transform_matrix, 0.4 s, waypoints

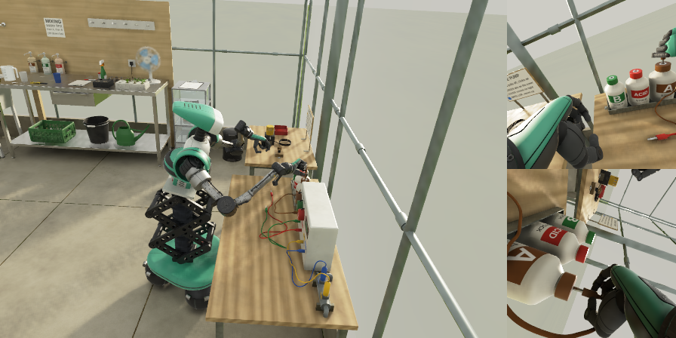R 722 -136 215, 94 3 -35, 0 100 8, 0, tips 17 38 104, 18 59 107, 7 45 62, -10 43 56, -22 42 51. L 469 133 202, 28 -25 -93, -93 -30 -20, 14, tips 18 -26 106, 17 -67 108, 7 -43 74, -10 -40 66, -22 -39 59. Base. Camera 430 -1877 1111, -1 89 -45, 100 3 5
right matrix: -0.349 -0.001 0.937 0.722 0.077 0.997 0.030 -0.136 -0.934 0.083 -0.348 0.215; gripper: 0.000; thumb: 0.017 0.038 0.104; index: 0.018 0.059 0.107; middle: 0.007 0.045 0.062; ring: -0.010 0.043 0.056; little: -0.022 0.042 0.051
left matrix: 0.228 -0.934 0.276 0.469 -0.920 -0.300 -0.252 0.133 0.318 -0.197 -0.927 0.202; gripper: 0.014; thumb: 0.018 -0.026 0.106; index: 0.017 -0.067 0.108; middle: 0.007 -0.043 0.074; ring: -0.010 -0.040 0.066; little: -0.022 -0.039 0.059
base: 0.000 0.000 0.000

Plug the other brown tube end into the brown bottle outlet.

right matrix: -0.530 0.002 0.848 0.725 0.074 0.996 0.045 -0.135 -0.845 0.087 -0.528 0.207; thumb: 0.022 0.065 0.083; index: 0.026 0.029 0.083; ring: -0.011 0.042 0.056
left matrix: 0.228 -0.934 0.276 0.470 -0.920 -0.300 -0.252 0.133 0.318 -0.197 -0.927 0.202; thumb: 0.018 -0.027 0.106; index: 0.018 -0.067 0.108; little: -0.021 -0.039 0.059
